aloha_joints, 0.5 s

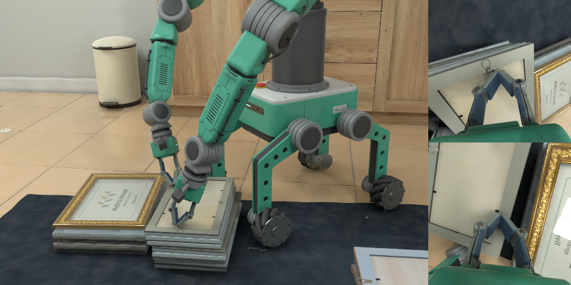R joints 50 2 45 39 -36 -20 -49, 412 -66 142, -3 42 -91, 82 -51 -26, 0. L joints 53 5 37 41 72 7 -48, 492 162 140, 29 -21 -93, 76 -54 36, 0. Torso joints 24. Base. Camera 881 1209 774, -41 -84 -35, -90 44 -3
[0.920, 0.093, 0.653, 0.711, 1.256, 0.116, -0.833, 0.00, 0.872, 0.030, 0.781, 0.682, -0.621, -0.346, -0.858, 0.00, 0.024, 0.000, 0.000, 0.000]

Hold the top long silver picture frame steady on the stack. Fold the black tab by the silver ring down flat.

[0.909, 0.069, 0.606, 0.676, 1.391, 0.093, -0.932, 0.00, 0.848, 0.022, 0.797, 0.644, -0.620, -0.360, -0.880, 0.00, 0.024, 0.000, 0.000, 0.000]
